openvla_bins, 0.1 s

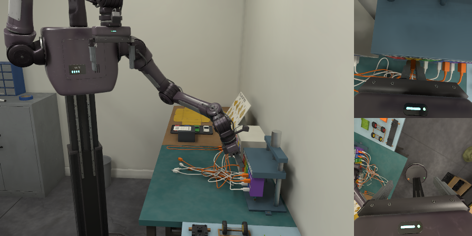R -203 -166 928, -1 96 29, -89 13 -44, 110. L 291 208 1314, 46 86 23, -7 29 -95, 13. Base. Camera 706, 0 -96 -29

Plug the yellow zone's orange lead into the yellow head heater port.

127 128 128 128 128 128 255 131 128 127 128 128 128 0 128 128 128
